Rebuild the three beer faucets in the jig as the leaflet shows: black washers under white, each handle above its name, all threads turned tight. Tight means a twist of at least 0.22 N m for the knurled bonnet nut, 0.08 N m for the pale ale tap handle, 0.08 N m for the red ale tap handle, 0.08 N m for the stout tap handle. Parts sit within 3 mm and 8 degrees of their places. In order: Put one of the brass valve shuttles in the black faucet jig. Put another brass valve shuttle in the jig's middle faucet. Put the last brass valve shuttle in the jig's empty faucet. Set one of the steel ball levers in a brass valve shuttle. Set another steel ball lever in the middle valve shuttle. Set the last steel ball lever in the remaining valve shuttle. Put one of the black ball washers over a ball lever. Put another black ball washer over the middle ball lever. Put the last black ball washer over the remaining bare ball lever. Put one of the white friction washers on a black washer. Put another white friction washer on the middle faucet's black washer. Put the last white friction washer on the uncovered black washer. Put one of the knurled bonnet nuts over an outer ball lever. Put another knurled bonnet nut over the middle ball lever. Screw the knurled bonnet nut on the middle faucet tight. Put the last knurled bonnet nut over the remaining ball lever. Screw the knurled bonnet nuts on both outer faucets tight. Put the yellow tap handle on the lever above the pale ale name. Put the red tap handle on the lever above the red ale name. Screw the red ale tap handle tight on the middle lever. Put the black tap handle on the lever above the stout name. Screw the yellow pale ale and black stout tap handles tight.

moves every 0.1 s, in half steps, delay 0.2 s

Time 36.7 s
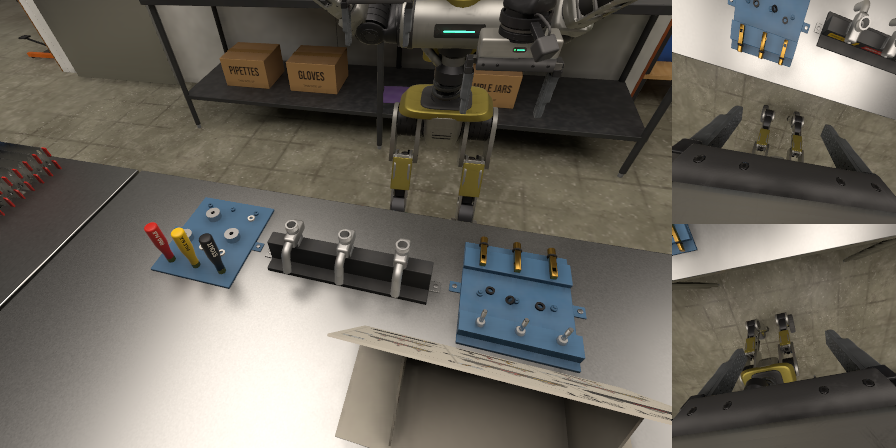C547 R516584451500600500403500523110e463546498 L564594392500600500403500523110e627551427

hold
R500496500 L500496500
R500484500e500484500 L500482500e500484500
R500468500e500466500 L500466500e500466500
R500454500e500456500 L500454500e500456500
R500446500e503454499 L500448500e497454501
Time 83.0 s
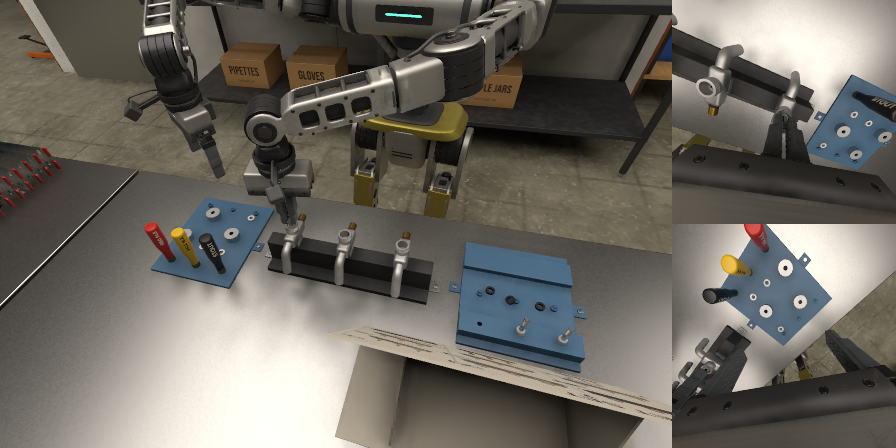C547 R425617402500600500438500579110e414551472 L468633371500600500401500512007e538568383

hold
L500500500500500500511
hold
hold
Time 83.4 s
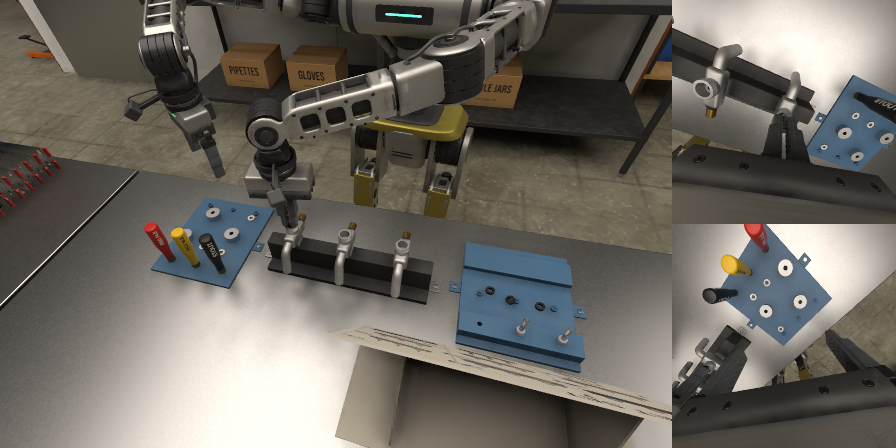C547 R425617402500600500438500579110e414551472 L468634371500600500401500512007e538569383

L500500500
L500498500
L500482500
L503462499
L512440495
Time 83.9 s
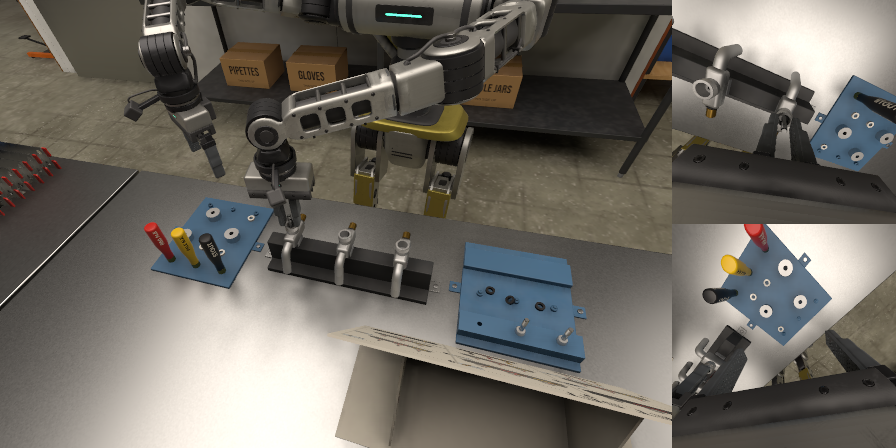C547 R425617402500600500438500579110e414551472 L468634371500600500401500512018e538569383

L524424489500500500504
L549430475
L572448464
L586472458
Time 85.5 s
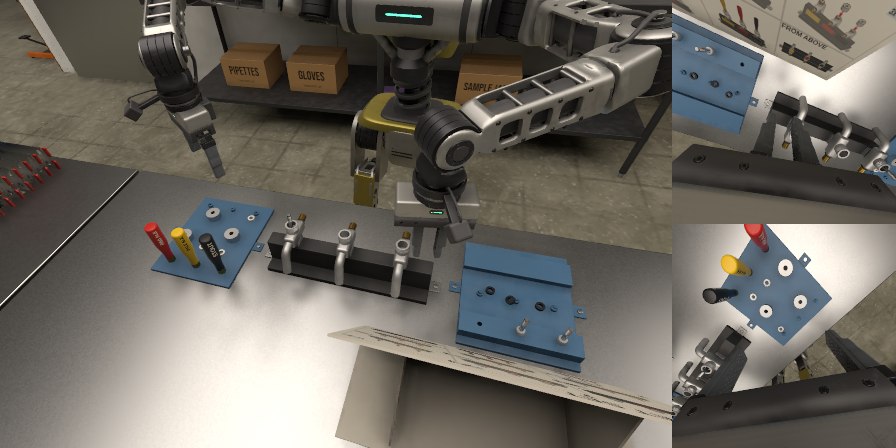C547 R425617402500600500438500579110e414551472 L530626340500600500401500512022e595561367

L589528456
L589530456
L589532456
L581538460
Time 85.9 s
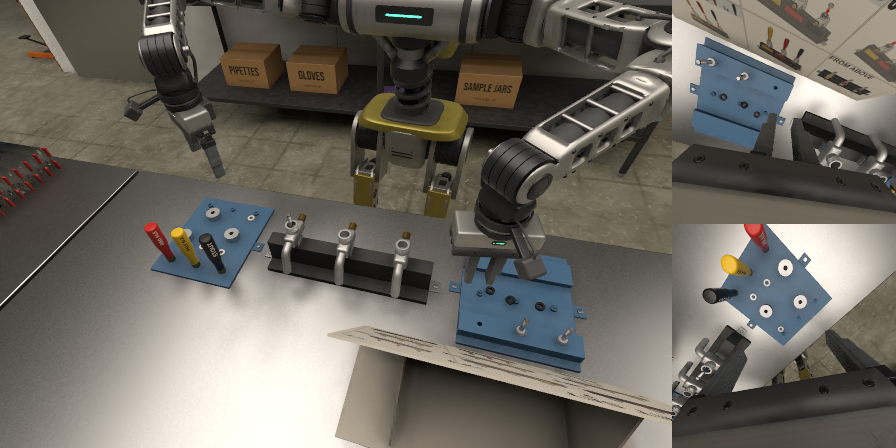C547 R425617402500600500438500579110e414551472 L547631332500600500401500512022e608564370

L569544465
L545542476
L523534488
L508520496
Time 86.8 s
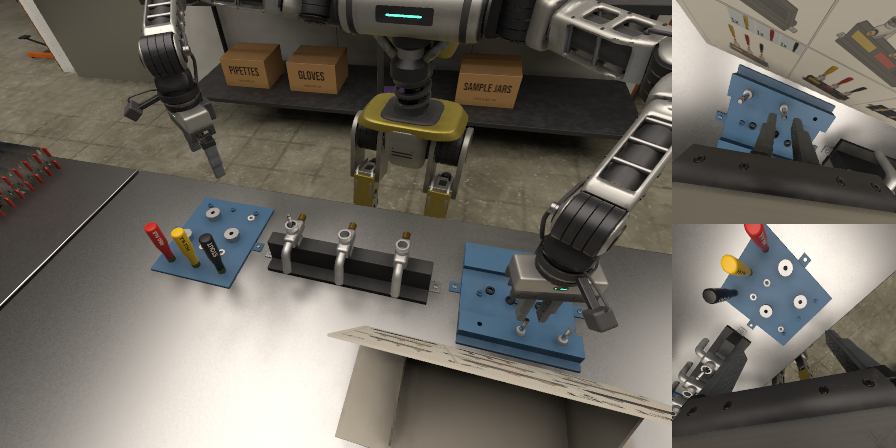C547 R425617402500600500438500579110e414551472 L568644322500600500401500512022e616571372

hold
L500512500
L499524502
L499532502
L500534500
L500526500
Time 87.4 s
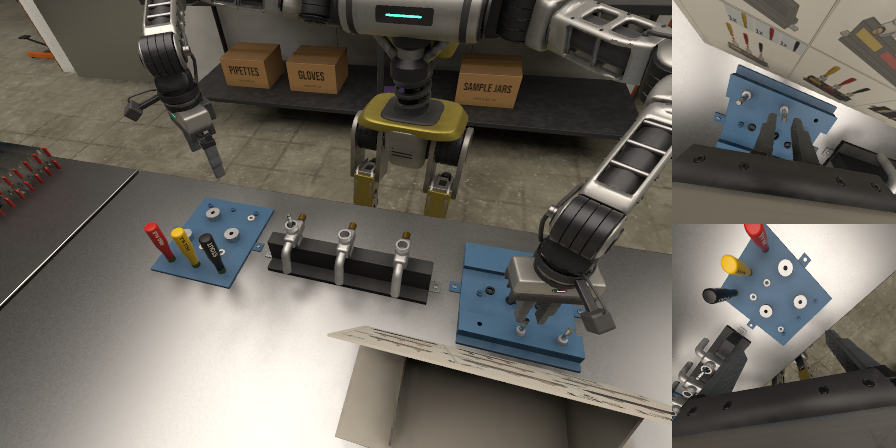C547 R425617402500600500438500579110e414551472 L568647322500600500401500512022e616572372

L500516500
L500508500
hold
hold
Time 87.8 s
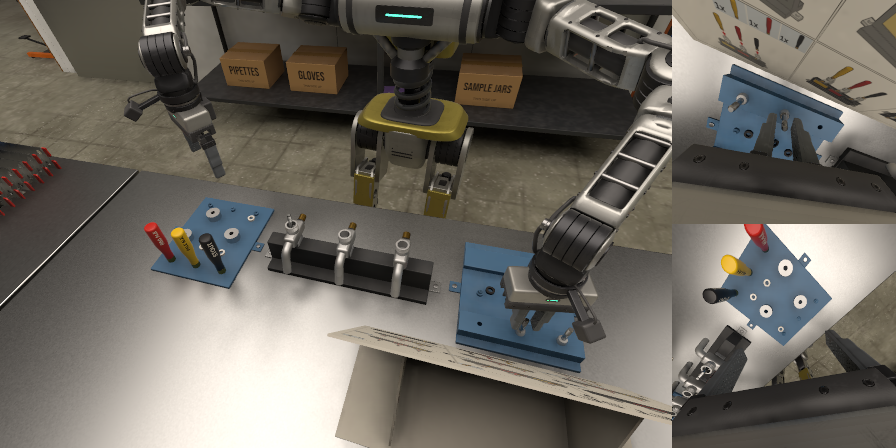C547 R425617402500600500438500579110e414551472 L568652322500600500401500512022e615574372

L500500500500500500478
hold
hold
hold
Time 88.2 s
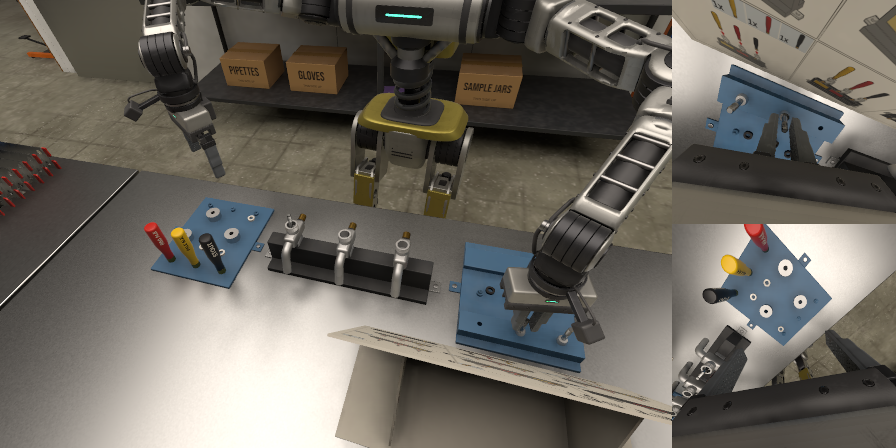C547 R425617402500600500438500579110e414551472 L568653322500600500401500512007e615574372

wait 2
L500484500
L500468500
L496454501e506474502
L492446506
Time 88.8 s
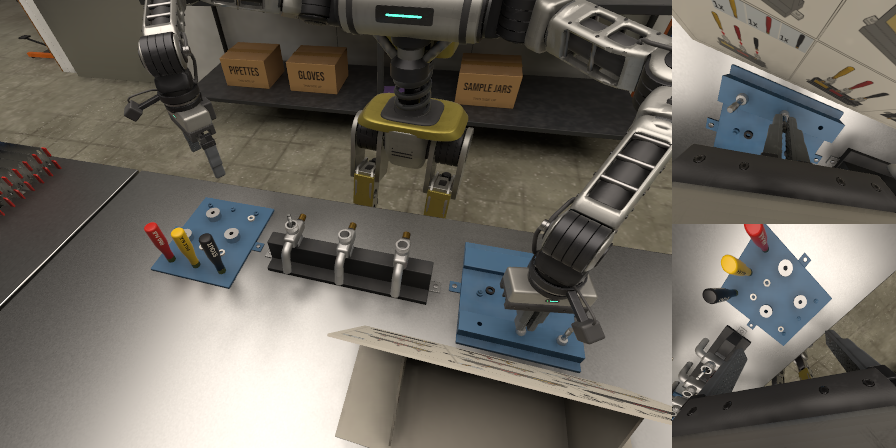C547 R425617402500600500438500579110e414551472 L568652322500600500401500512007e615574372

L474434515
L454428526
L435434534
L424446542
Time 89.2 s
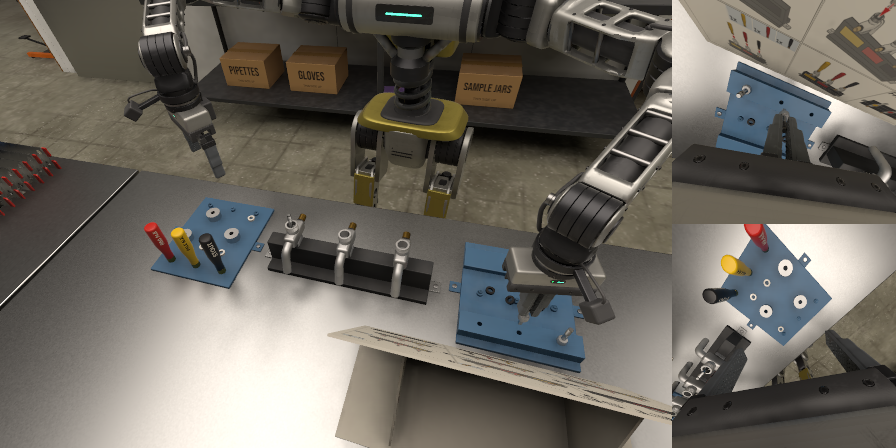C547 R425617402500600500438500579110e414551472 L565640324500600500401500512007e616568372

L419460546
L416468549
L411476550e446482485
L412478548e443478489
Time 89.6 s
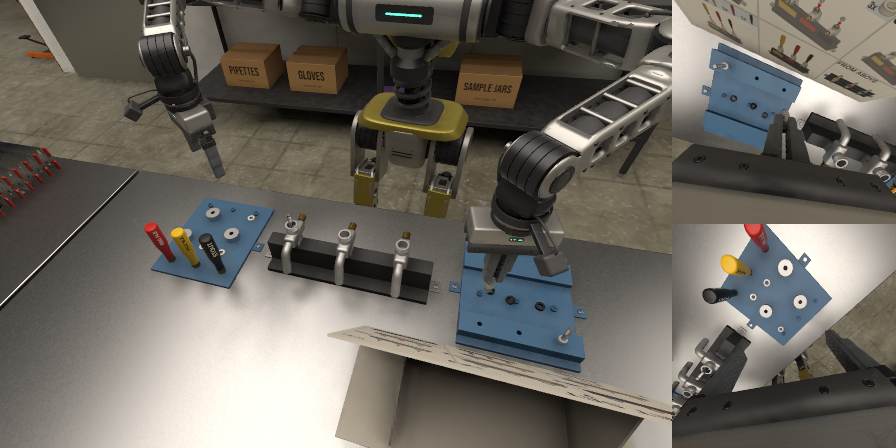C547 R425617402500600500438500579110e414551472 L550628332500600500401500512007e610563370

L411482550
L411486550
L411486550
L411486550
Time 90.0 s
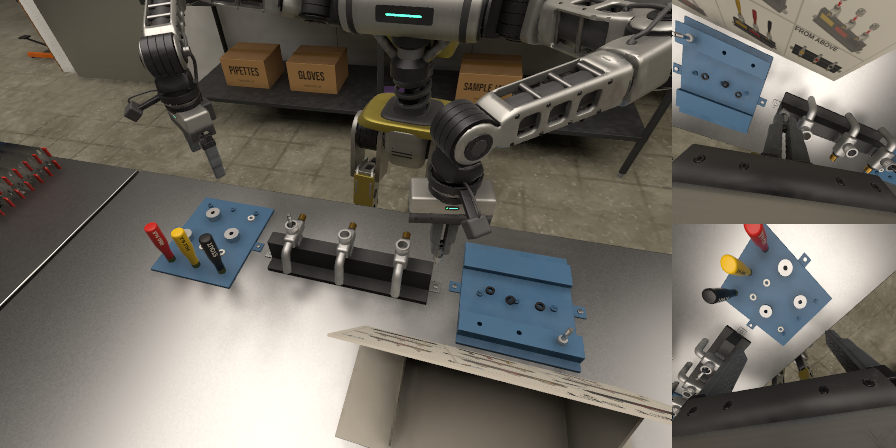C547 R425617402500600500438500579110e414551472 L530623343500600500401500512007e598560368

L409486550
L412488548
L416498547
L424508542
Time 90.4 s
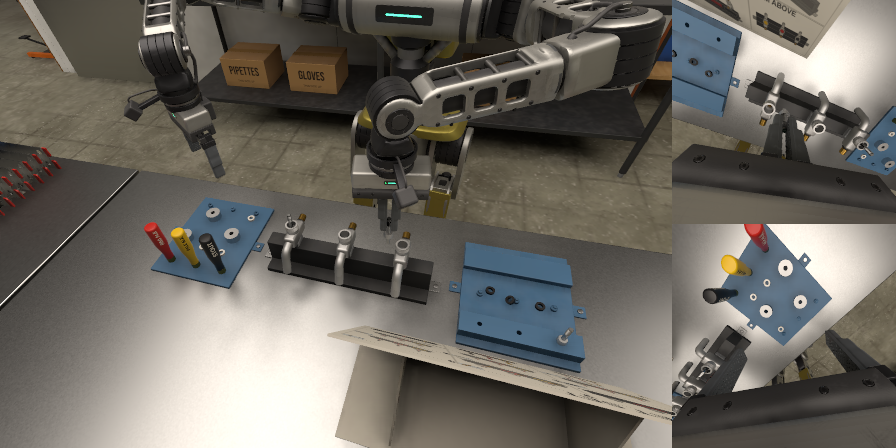C547 R425617402500600500438500579110e414551472 L511620354500600500401500512007e581558367

L449518528
L475524513
L491518503
hold
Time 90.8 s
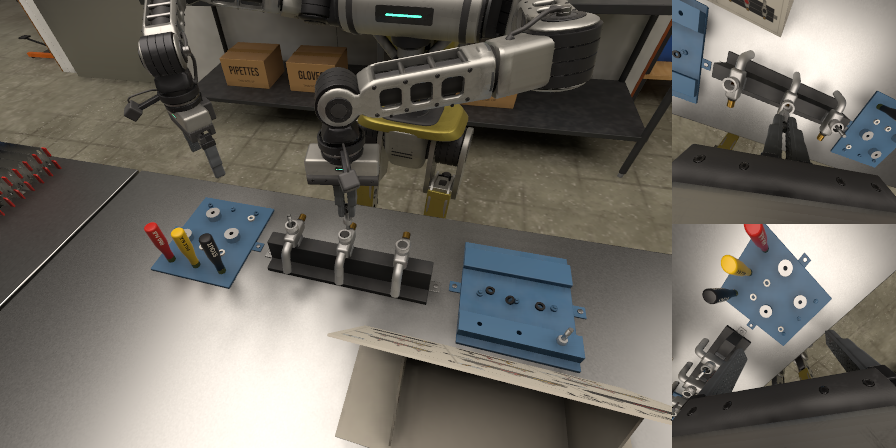C547 R425617402500600500438500579110e414551472 L495621363501600500401501512007e567559369

hold
hold
hold
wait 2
L500508500
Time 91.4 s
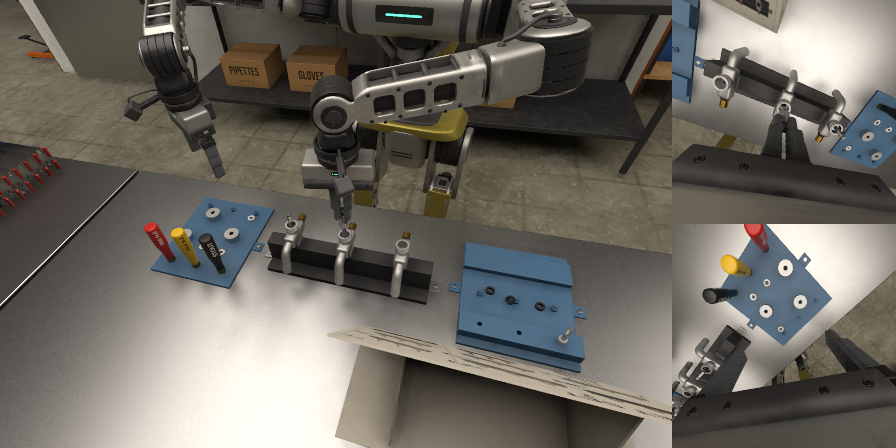C547 R425617402500600500438500579110e414551472 L494623363500600500401500512007e566560370

L500516500e496498501
L500524500e494504500
L500526500
L502532501
L500534500
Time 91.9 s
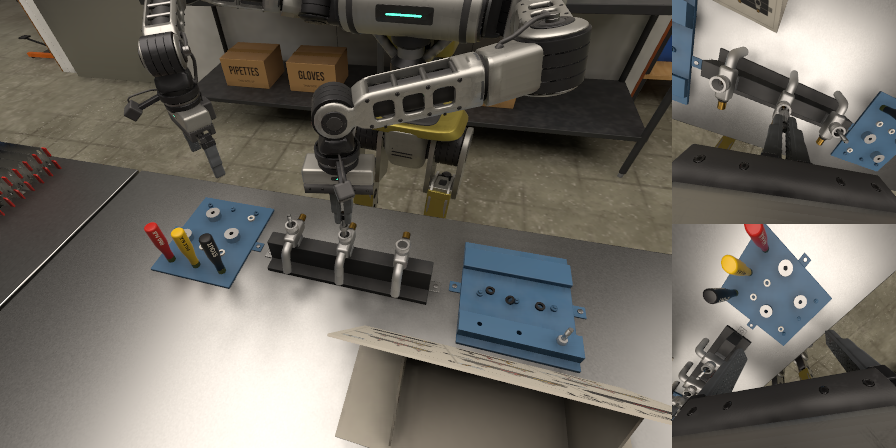C547 R425617402500600500438500579110e414551472 L494626363500600500401500512007e565561370

L500528500
L500518500
L500508500
hold
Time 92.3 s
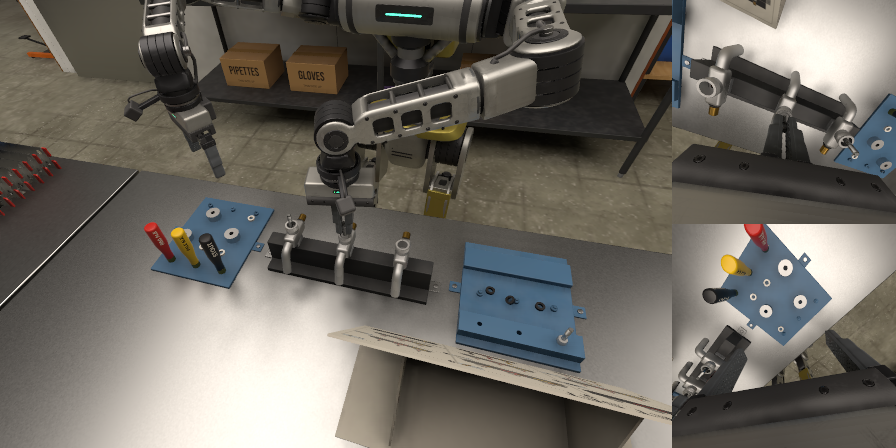C547 R425617402500600500438500579110e414551472 L494633363500600500401500512007e565564369

hold
L500500500500500500511
hold
hold
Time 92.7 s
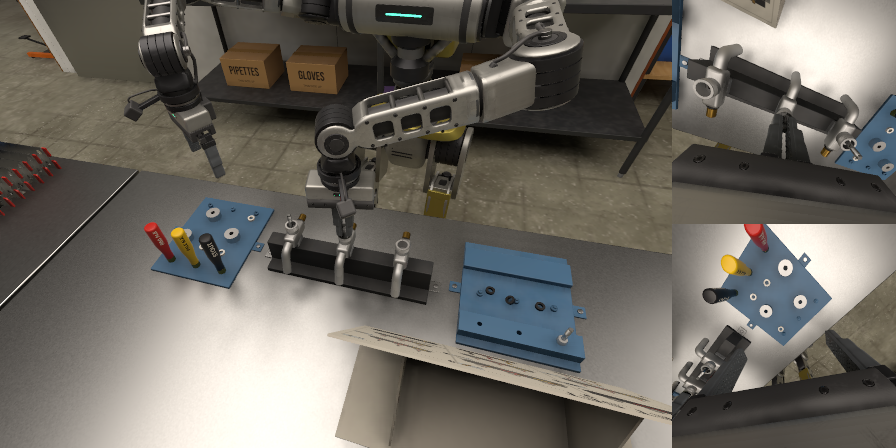C547 R425617402500600500438500579110e414551472 L494634363500600500401500512007e565565369

hold
L500490500
L500472500
L506448495
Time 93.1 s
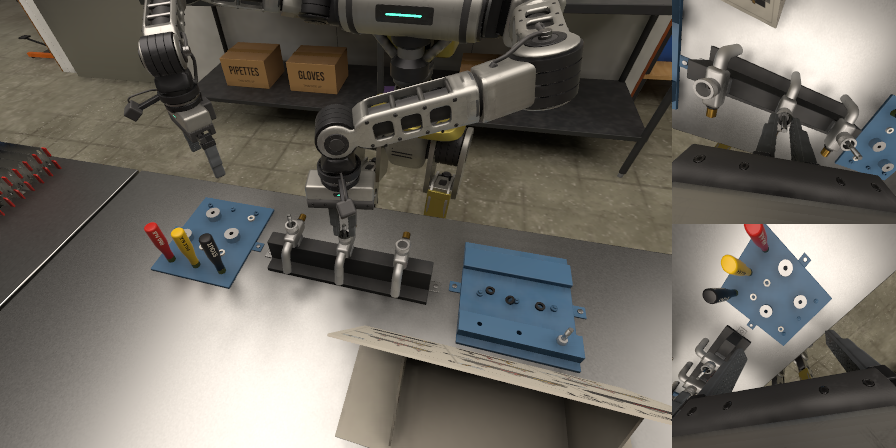C547 R425617402500600500438500579110e414551472 L494634363500600500401500512018e565565369

L518428491
L539424481500498500504
L563438467
L582460458
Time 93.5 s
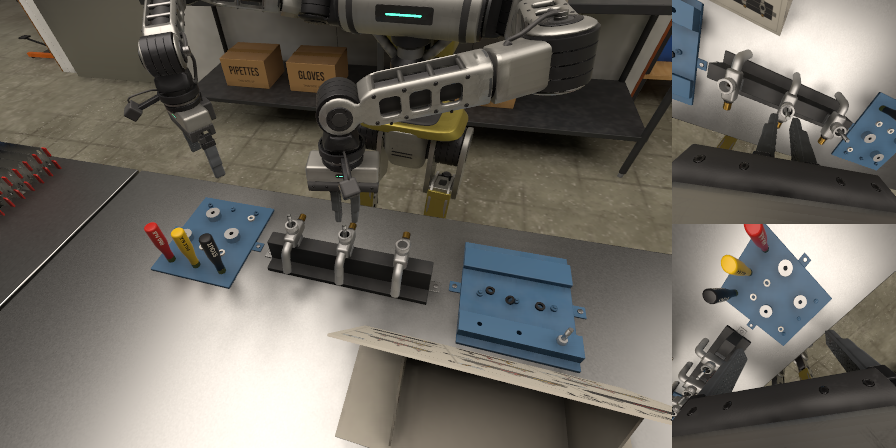C547 R425617402500600500438500579110e414551472 L497622362500600500401500512018e567560369

L591482455
L593498451
L594508452e579504501
L594516452e575504507
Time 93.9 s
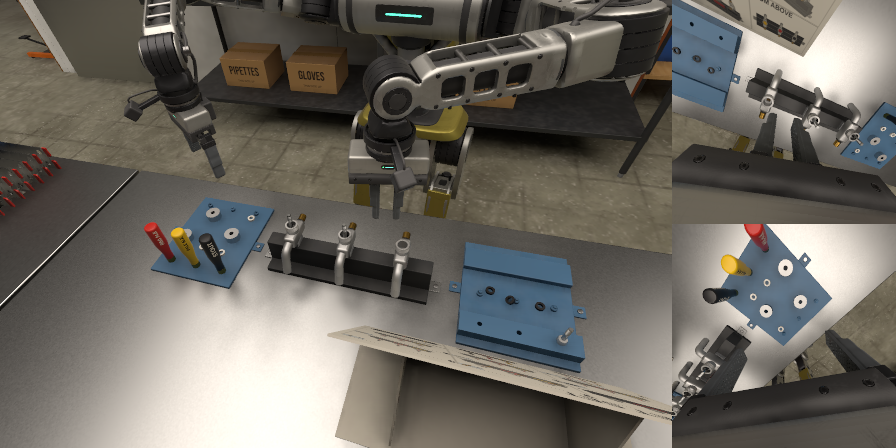C547 R425617402500600500438500579110e414551472 L512614354500600500401500511022e583556368

L593522451
L592526453
L592528453
L592528453
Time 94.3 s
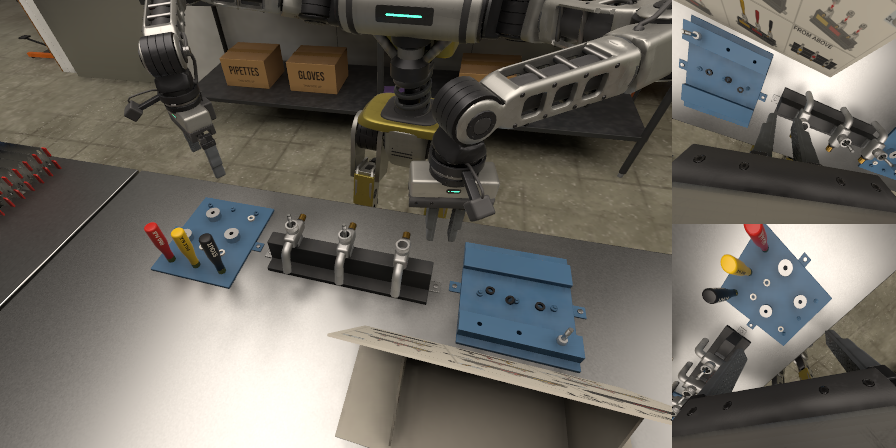C547 R425617402500600500438500579110e414551472 L535618342500600500401500511022e600557369

L590528452
L590528452
L590530452
L589534454e533512514
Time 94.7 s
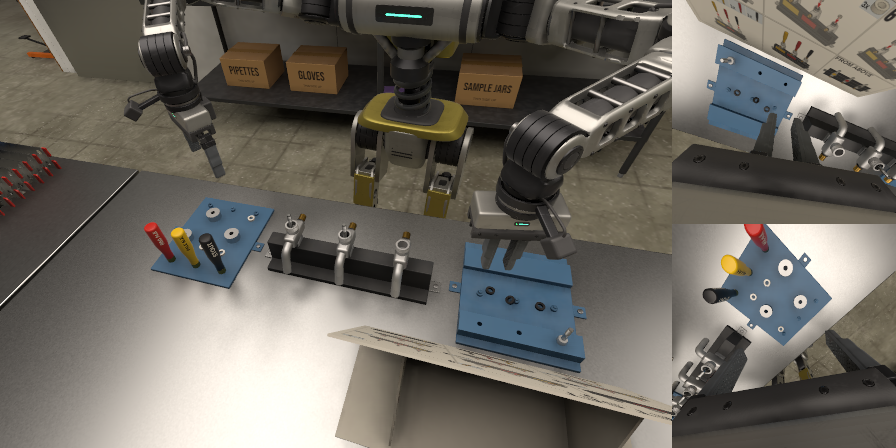C547 R425617402500600500438500579110e414551472 L555624332500600500401500511022e613562372

L587540456e527514513
L580546458e519520508
L569558465e510522503
L549558475
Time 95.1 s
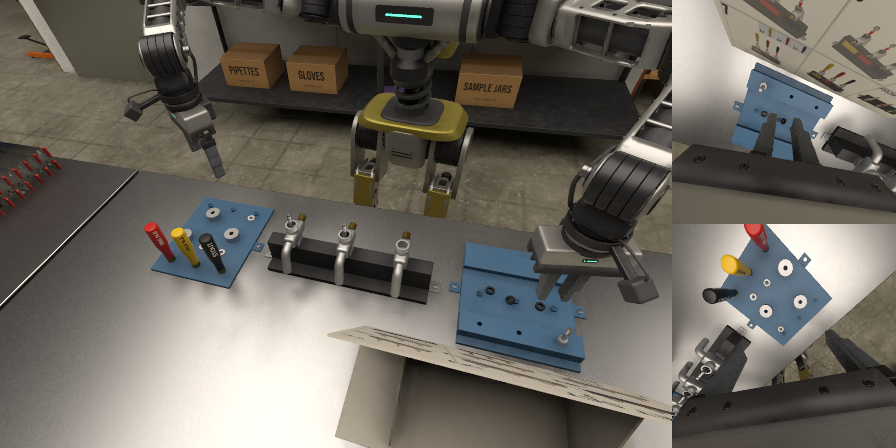C547 R425617402500600500438500579110e414551472 L574632322500600500401500511022e621565375

L527548487
L510530495
L501512498
hold
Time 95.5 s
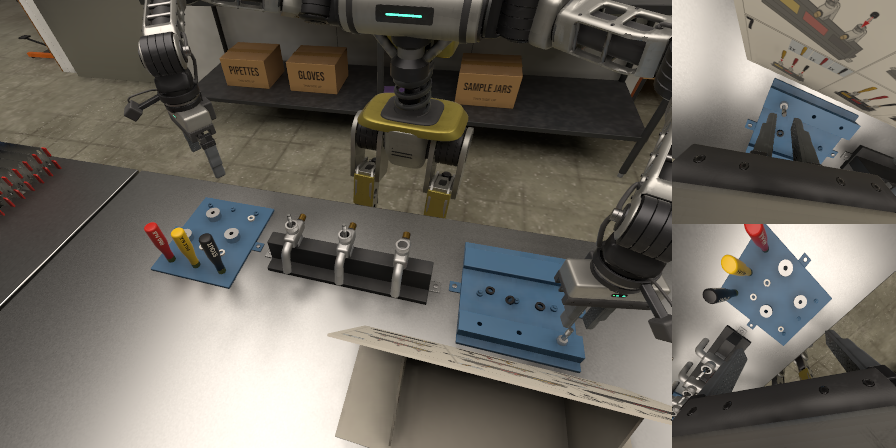C547 R425617402500600500438500579110e414551472 L583643317500600500401500511022e622570376

L500500500
L500500500
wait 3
L500512500
L499524502
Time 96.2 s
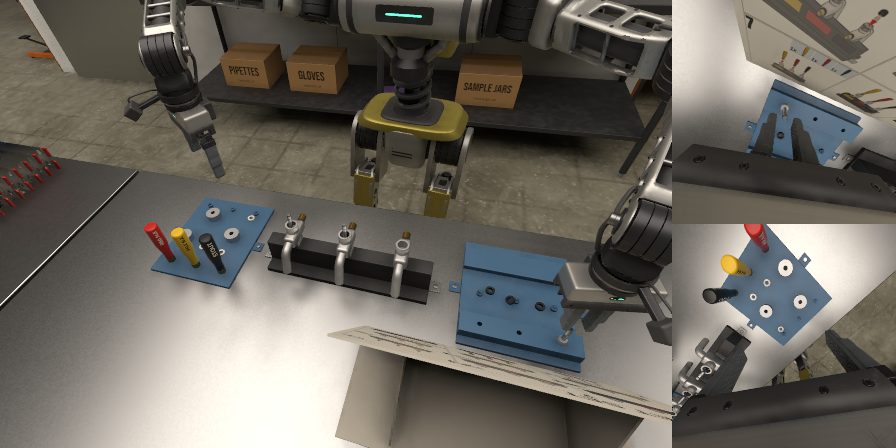C547 R425617402500600500438500579110e414551472 L583644317500600500401500511022e622571375

L499532502
L500534500
L500526500500502500500
L500518500
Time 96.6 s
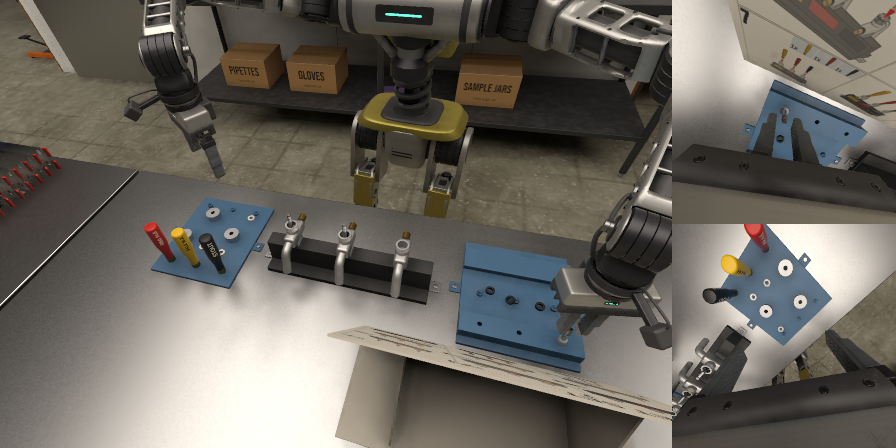C547 R425617402500600500438500579110e414551472 L583648317500600500401500511022e621572375

hold
hold
L499500502500500500478
hold
